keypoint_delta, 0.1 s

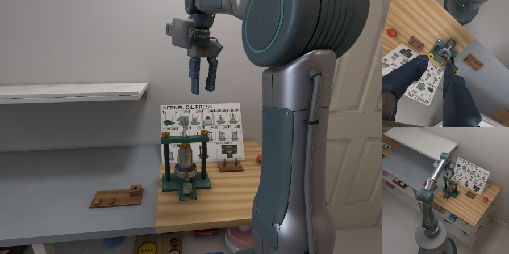R 19 110 645, -4 100 8, -90 0 -44, 37. Base. Camera 515, 0 35 94, 100 1 0

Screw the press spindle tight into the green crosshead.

R501514497489499512513501479 B500500500
